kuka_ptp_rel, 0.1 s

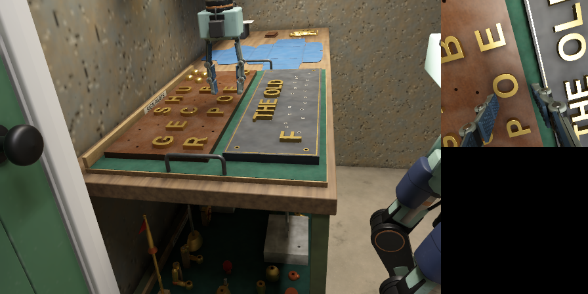R joints 31 44 31 95 -28 50 -77, 554 -75 925, 0 0 -100, -100 1 0, 55. Torso joints 396. Base. Camera 327 777 1202, 26 -85 -46, -96 -24 -9

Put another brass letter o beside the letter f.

PTP_REL {A1 0.05, A2 0.73, A3 -0.18, A4 -0.94, A5 -0.14, A6 0.20, A7 -0.43}
